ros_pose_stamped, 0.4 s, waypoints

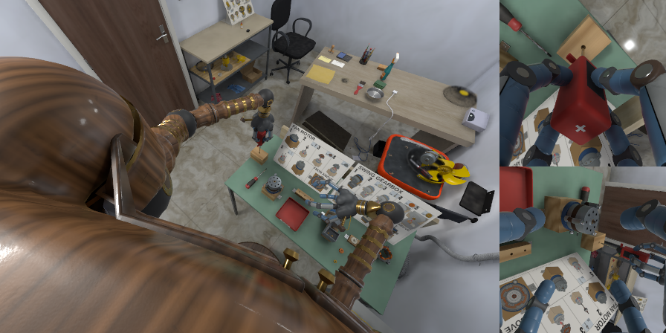R 502 -87 296, -2 79 -62, 70 45 56, 116, tips 0 -68 179, 67 0 179, 0 68 179, -67 0 179. L 727 334 250, -2 0 -100, 18 98 0, 35, tips 0 27 179, 29 -1 179, 0 -27 179, -26 -1 178. Base. Camera 93 36 1138, 41 25 -88, 51 -86 0
right_pose: {position: {x: 0.5017, y: -0.0872, z: 0.2959}, orientation: {x: -0.335, y: -0.834, z: -0.403, w: 0.172}}
right_gripper: {position: 0.1162}
right_thumb: {thumb_x: 0.0000, thumb_y: -0.0679, thumb_z: 0.1790}
right_index: {index_x: 0.0674, index_y: 0.0000, index_z: 0.1788}
right_middle: {middle_x: -0.0001, middle_y: 0.0678, middle_z: 0.1788}
right_ring: {ring_x: -0.0674, ring_y: 0.0000, ring_z: 0.1788}
left_pose: {position: {x: 0.7268, y: 0.3343, z: 0.2496}, orientation: {x: -0.092, y: -0.996, z: -0.001, w: 0.011}}
left_gripper: {position: 0.0346}
left_thumb: {thumb_x: 0.0000, thumb_y: 0.0269, thumb_z: 0.1786}
left_index: {index_x: 0.0286, index_y: -0.0006, index_z: 0.1788}
left_middle: {middle_x: 0.0004, middle_y: -0.0273, middle_z: 0.1786}
left_ring: {ring_x: -0.0257, ring_y: -0.0007, ring_z: 0.1776}
base: {forward: 0.0000, left: 0.0000, turn_left: 0.000}

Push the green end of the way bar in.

right_pose: {position: {x: 0.5020, y: -0.0873, z: 0.2958}, orientation: {x: -0.335, y: -0.834, z: -0.403, w: 0.172}}
right_gripper: {position: 0.1163}
right_thumb: {thumb_x: 0.0000, thumb_y: -0.0678, thumb_z: 0.1790}
right_index: {index_x: 0.0676, index_y: 0.0000, index_z: 0.1793}
right_middle: {middle_x: 0.0000, middle_y: 0.0676, middle_z: 0.1792}
right_ring: {ring_x: -0.0676, ring_y: 0.0000, ring_z: 0.1792}
left_pose: {position: {x: 0.7262, y: 0.3342, z: 0.2288}, orientation: {x: -0.092, y: -0.996, z: -0.004, w: 0.012}}
left_gripper: {position: 0.0196}
left_thumb: {thumb_x: 0.0020, thumb_y: -0.0040, thumb_z: 0.1596}
left_index: {index_x: -0.0165, index_y: 0.0004, index_z: 0.1478}
left_middle: {middle_x: 0.0011, middle_y: 0.0164, middle_z: 0.1470}
left_ring: {ring_x: 0.0142, ring_y: -0.0004, ring_z: 0.1487}
